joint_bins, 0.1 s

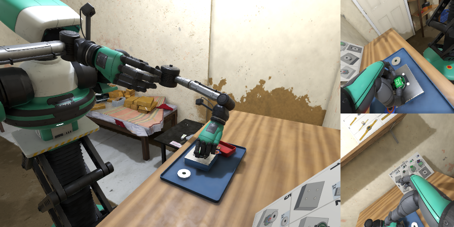R joints 120 27 -84 127 -136 78 -15, 450 116 399, 43 83 -35, 88 -48 -6, 96, tips 15 -12 123, 21 106 124, 4 106 125, -13 107 122, -28 104 102. L joints 72 65 -72 77 119 -79 -75, 485 328 38, -15 -2 -99, -12 99 0, 22, tips 17 -21 106, 17 -73 108, 6 -43 74, -10 -41 65, -22 -40 58. Torso joints 222. Base. Camera 851 -250 502, -62 68 -39, 75 66 -3

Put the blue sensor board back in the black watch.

128 128 128 128 128 128 128 255 128 128 128 128 128 128 128 128 128 128 128 128 128 128 128 128 130 129 129 129 130 132 57 128 128 128 128 128 128 128 128 128 128 129 129 128 129 129 128 128 128 128
